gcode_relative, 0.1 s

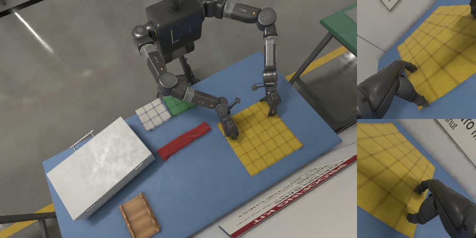R 663 -15 866, -4 -1 -100, 100 8 -4, 65, tips 15 7 124, 23 87 125, 6 87 125, -10 40 66, -21 39 60. L 647 264 866, -2 1 -100, -99 10 2, 92, tips 15 7 125, 24 -100 126, 6 -100 125, -10 -40 66, -21 -39 60. Base. Camera 893 -402 2019, -36 13 -92, 48 88 -6

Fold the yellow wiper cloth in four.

T1 G91 G1 X-9.2 Y1.5 Z0.0 A0.0 B0.0 C0.0 S61.4
T1 M100 (thumb) 0.0 3.1 0.3
T1 M100 (index) 0.0 -2.9 0.0
T1 M100 (middle) 0.0 -2.0 -0.1
T2 G91 G1 X-8.5 Y1.3 Z0.3 A-0.2 B0.1 C0.0 S78.8
T2 M100 (thumb) 0.0 -7.0 1.1
T2 M100 (index) 0.0 3.4 0.5
T2 M100 (middle) 0.7 2.8 -0.7
T2 M100 (ring) 0.0 0.1 -1.5
T2 M100 (little) -0.1 0.0 -1.5
